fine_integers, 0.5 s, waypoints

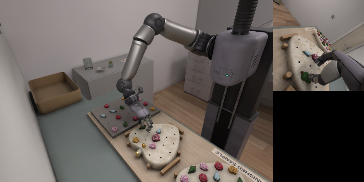R 485 -105 80, -1 14 -99, -2 99 14, 33, tips 12 17 104, 20 62 105, 5 62 105, -8 34 55. Base. Camera 808 309 569, -49 -71 -51, -81 59 -5
48497,-10503,7992,380,-31273,-2266,3254,1236,1692,10433,1958,6175,10537,532,6238,10480,-841,3405,5515,0,0,0

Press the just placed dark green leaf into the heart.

48367,-10515,6379,360,-31273,-2308,3290,1249,1665,10435,1954,6185,10535,529,6248,10476,-843,3405,5533,-56,21,1
